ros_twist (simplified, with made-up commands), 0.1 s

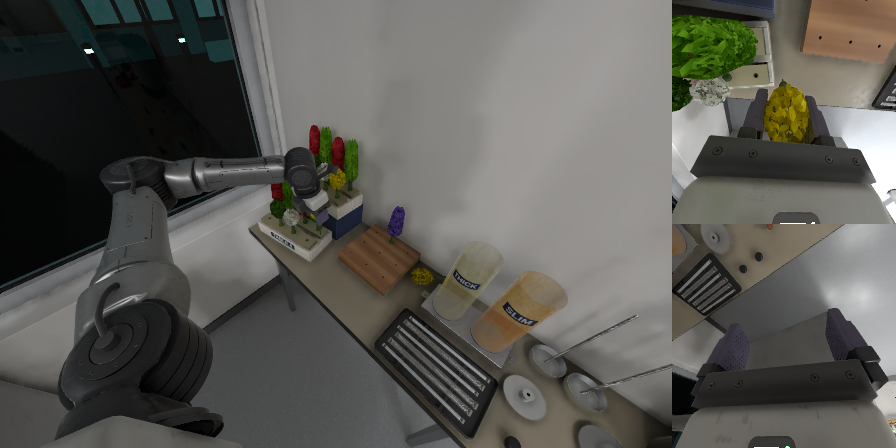R 550 -204 401, 0 0 -100, 0 -100 0, 94. L 357 570 217, 20 6 -98, 28 -96 0, 39. Base. Head 66 45. Camera 193 74 696, 29 64 -71, 91 -41 0

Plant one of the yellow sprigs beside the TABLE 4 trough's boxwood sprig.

right_twist: {linear: {x: 0.000, y: 0.000, z: 0.000}, angular: {x: 0.00, y: 0.00, z: 0.00}}
right_gripper: {position: 0.094}
left_twist: {linear: {x: -0.177, y: 0.132, z: 0.040}, angular: {x: 0.00, y: 0.01, z: -0.42}}
left_gripper: {position: 0.031}
cmd_vel: {linear: {x: 0.000, y: 0.000}, angular: {z: 0.00}}
head: {pan: 0.00, tilt: 0.00}
